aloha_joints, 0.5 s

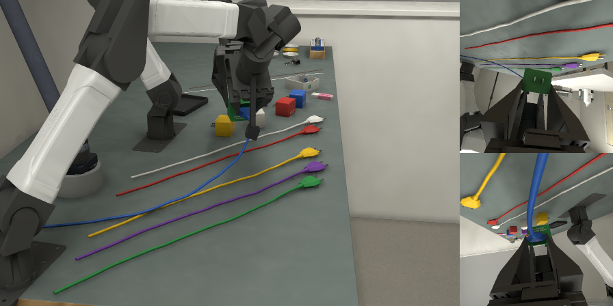R joints 55 41 58 50 48 -48, 298 189 922, -32 70 -64, -91 -42 -2, 34. L joints -12 -28 132 61 43 -71, 267 246 922, 33 -68 -66, 90 43 1, 49. Camera 553 -894 1297, -24 89 -39, 97 26 -1
[-0.214, -0.493, 2.301, 1.070, 0.748, -1.232, 0.65, 0.955, 0.715, 1.006, 0.871, 0.845, -0.846, 0.46]

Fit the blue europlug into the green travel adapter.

[-0.210, -0.480, 2.293, 1.083, 0.748, -1.244, 0.52, 0.969, 0.733, 0.971, 0.885, 0.857, -0.832, 0.32]
